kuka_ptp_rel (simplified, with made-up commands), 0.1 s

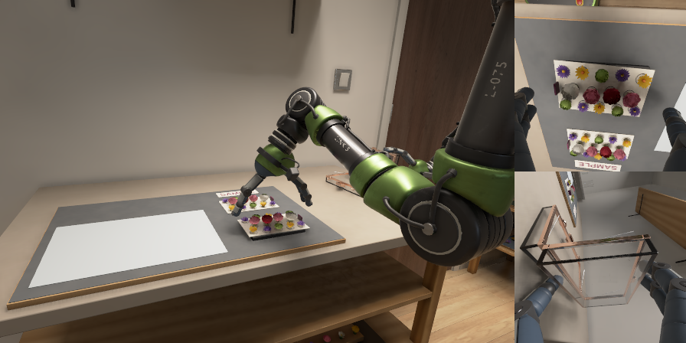R joints 19 21 61 57 -84 -91, 647 -175 79, 41 91 11, 2 -13 99, 104, tips 0 -61 146, 12 60 147, -12 60 147. L joints 9 -1 118 -36 -102 -109, 451 335 64, 10 -6 -99, 0 100 -6, 126, tips 0 89 136, 12 -88 138, -12 -88 137. Torso joints 627. Base. Camera -140 607 337, 90 -35 -28, -35 -94 4

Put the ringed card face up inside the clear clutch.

R: PTP_REL {A1 0.01, A2 -0.04, A3 0.07, A4 0.00, A5 -0.02, A6 0.02}
R: GRIP(88.9)
L: PTP_REL {A1 -0.15, A2 0.13, A3 -1.24, A4 -0.09, A5 0.20, A6 0.28}
